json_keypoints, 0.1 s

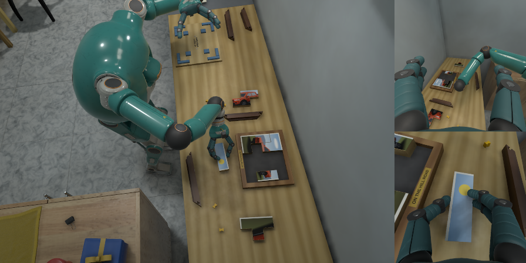R 486 -346 36, 14 -70 -70, -93 -34 15, 35, tips 0 -26 145, 12 21 145, -12 30 147. L 389 -26 471, 34 -93 -15, -94 -34 -6, 126, tips 0 75 145, 12 -74 147, -12 -74 147. Base. Camera 490 -874 1228, -9 48 -87, 100 6 -7
{"right": {"points": [469.6, -262.1, 120.5, 511.7, -336.8, 32.1, 460.8, -355.2, 40.4], "thumb": [0.0, -26.3, 145.5], "index": [11.5, 21.1, 145.4], "middle": [-11.5, 29.8, 147.1]}, "left": {"points": [347.8, 85.8, 488.5, 320.3, -50.3, 466.8, 457.6, -1.0, 475.1], "thumb": [0.0, 75.1, 145.4], "index": [11.5, -74.1, 146.5], "middle": [-11.5, -74.1, 146.5]}, "base": [0.0, 0.0, 0.000]}

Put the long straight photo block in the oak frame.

{"right": {"points": [469.8, -261.2, 152.5, 505.6, -338.0, 65.1, 467.2, -351.9, 71.4], "thumb": [0.0, -24.5, 145.0], "index": [11.5, 24.2, 145.9], "middle": [-11.5, 24.3, 146.0]}, "left": {"points": [347.8, 85.9, 488.5, 320.0, -50.1, 466.8, 457.4, -1.0, 475.3]}}
